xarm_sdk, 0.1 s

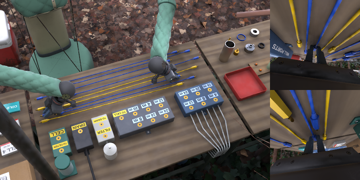R 770 -236 16, -10 -64 -77, 99 -15 0, 13. L 880 483 16, 9 64 -76, -99 14 0, 13. Camera 1548 -171 1305, -46 27 -85, 47 88 2
right.set_servo_cartesian([770.3, -236.0, 15.7, -179.8, 40.0, 81.4])
right.set_gripper_position(99)
left.set_servo_cartesian([880.0, 483.0, 15.6, 179.8, 40.2, -98.4])
left.set_gripper_position(99)

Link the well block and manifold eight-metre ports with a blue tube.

right.set_servo_cartesian([772.0, -233.5, 27.7, -179.8, 39.7, 81.1])
right.set_gripper_position(0)
left.set_servo_cartesian([880.0, 482.4, 27.7, 179.8, 39.9, -98.2])
left.set_gripper_position(0)
